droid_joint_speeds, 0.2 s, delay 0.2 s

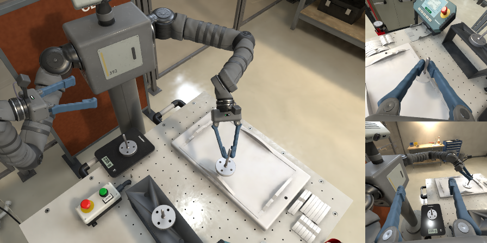R joints 52 40 11 114 -90 126 -63, 343 -223 1317, -12 95 -29, 99 15 9, 124. L joints 82 45 -74 106 -140 68 18, 678 119 1091, 68 -37 -63, -48 -88 0, 8. Camera 998 -283 1937, -50 33 -80, 55 83 0

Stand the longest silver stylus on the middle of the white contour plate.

[0.00, 0.00, 0.00, 0.00, 0.00, 0.00, 0.00, 0.00, -0.22, 0.42, 0.06, 0.16, 0.09, -0.18, -0.05, 1.00]
